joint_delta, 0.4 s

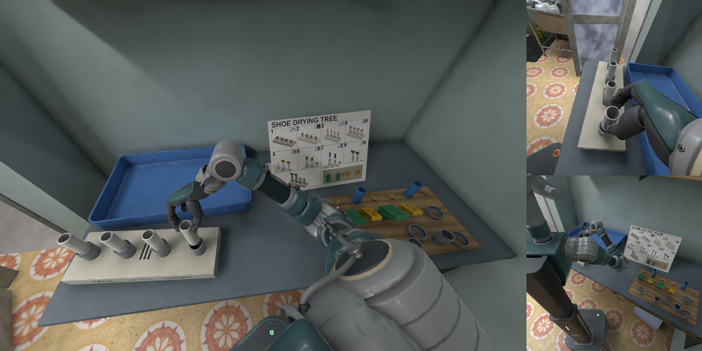R joints 26 32 -22 124 66 -88 18, 420 -28 1020, -26 32 -91, 76 65 1, 25, tips 15 25 124, 24 64 125, 7 66 125, -10 43 56, -22 42 51. Torso joints 756. Base. Head -37 48. Camera 116 -51 1476, 53 -40 -75, -60 -80 0

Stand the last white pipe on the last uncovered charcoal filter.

R485499488491485513488485t502512497i499493498m500496499r500500500l500500501
